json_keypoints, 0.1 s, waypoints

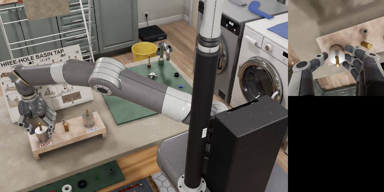R 545 526 112, 1 -2 -100, -37 -93 2, 51, tips 0 -38 176, 30 35 178, 0 37 178, -30 35 178. Base. Camera -552 558 1054, 71 -35 -61, -45 -89 -2
{"arm": {"points": [544.2, 528.1, 231.8, 558.4, 558.6, 111.3, 532.3, 492.6, 112.4], "thumb": [0.0, -37.7, 176.1], "index": [30.3, 34.6, 177.9], "middle": [0.0, 36.5, 178.2], "ring": [-30.3, 34.6, 178.1]}, "base": [0.0, 0.0, 0.000]}

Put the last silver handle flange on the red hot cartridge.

{"arm": {"points": [544.1, 528.4, 273.4, 557.8, 557.7, 152.9, 532.6, 494.1, 154.0], "thumb": [0.0, -37.4, 176.0], "index": [30.3, 34.9, 177.9], "middle": [0.0, 33.3, 178.3], "ring": [-30.3, 35.0, 178.2]}, "base": [0.1, 0.0, 0.000]}
